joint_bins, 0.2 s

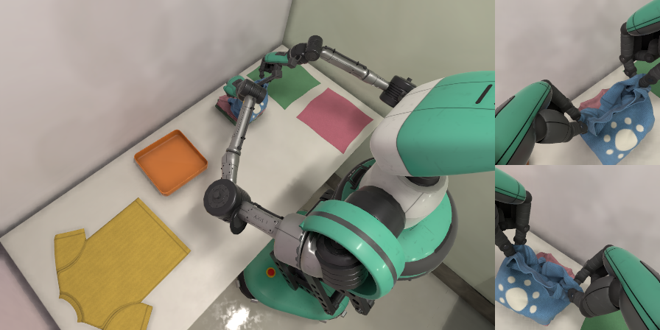R joints 42 48 -34 100 54 -62 27, 580 -214 179, 5 23 -97, 99 14 8, 0, tips 16 40 122, 17 55 124, 7 45 63, -10 42 56, -22 42 51. L joints 66 14 -67 83 35 -64 57, 581 -92 176, 2 -25 -97, -98 20 -8, 0, tips 15 -41 126, 16 -56 127, 6 -45 63, -10 -43 56, -22 -42 51. Torso joints 277. Base. Camera 133 458 992, 26 -39 -88, -71 -69 10

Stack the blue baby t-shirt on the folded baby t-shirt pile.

135 118 124 110 127 133 119 0 128 128 128 128 128 128 128 128 128 128 128 128 128 128 128 129 123 129 110 130 140 119 0 128 128 128 128 128 128 128 128 128 128 128 128 128 128 128 128 128 128 128
